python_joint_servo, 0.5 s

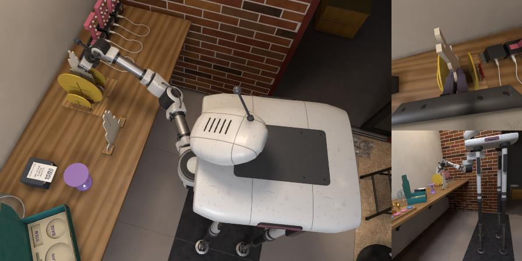R joints 73 86 -59 62 -106 76 -5, 824 -485 1080, 63 -12 -77, -19 -98 -1, 5. Torso joints 636. Base. Camera 256 384 2317, 0 -43 -90, -99 -9 5
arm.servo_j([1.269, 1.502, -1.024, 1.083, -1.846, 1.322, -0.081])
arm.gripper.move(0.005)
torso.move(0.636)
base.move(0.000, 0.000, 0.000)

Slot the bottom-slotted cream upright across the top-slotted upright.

arm.servo_j([1.284, 1.649, -0.950, 1.048, -1.762, 1.454, -0.086])
arm.gripper.move(0.000)
